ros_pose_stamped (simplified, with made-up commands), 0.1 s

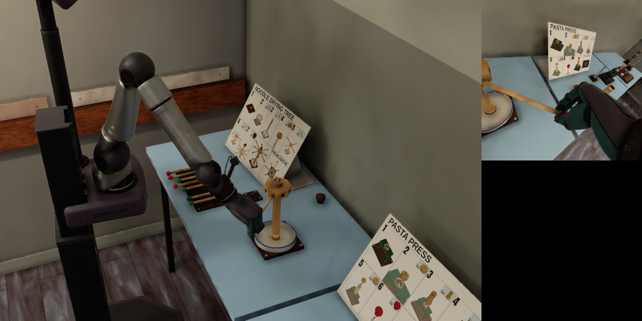R 435 -288 1001, 16 17 -97, 69 -72 -1, 6, tips 14 37 125, 21 56 126, 3 61 126, -11 51 118, -28 66 109. Base. Camera 14 -1545 2115, 24 80 -55, 96 -30 0
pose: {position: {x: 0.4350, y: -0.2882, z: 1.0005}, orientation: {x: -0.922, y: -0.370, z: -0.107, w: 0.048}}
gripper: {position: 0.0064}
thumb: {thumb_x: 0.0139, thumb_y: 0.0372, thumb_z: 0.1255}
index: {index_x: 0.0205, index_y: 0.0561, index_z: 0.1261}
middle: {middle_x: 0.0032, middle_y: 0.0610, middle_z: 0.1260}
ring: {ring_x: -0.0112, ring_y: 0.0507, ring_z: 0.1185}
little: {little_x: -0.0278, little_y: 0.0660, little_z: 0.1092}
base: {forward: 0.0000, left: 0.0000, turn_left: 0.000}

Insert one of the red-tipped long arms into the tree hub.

pose: {position: {x: 0.4353, y: -0.2877, z: 1.0011}, orientation: {x: -0.922, y: -0.370, z: -0.107, w: 0.048}}
gripper: {position: 0.0000}
thumb: {thumb_x: 0.0162, thumb_y: 0.0561, thumb_z: 0.1190}
index: {index_x: 0.0200, index_y: 0.0461, index_z: 0.1226}
middle: {middle_x: 0.0036, middle_y: 0.0556, middle_z: 0.1239}
ring: {ring_x: -0.0111, ring_y: 0.0502, ring_z: 0.1183}
little: {little_x: -0.0276, little_y: 0.0665, little_z: 0.1091}
base: {forward: 0.0001, left: -0.0001, turn_left: 0.000}
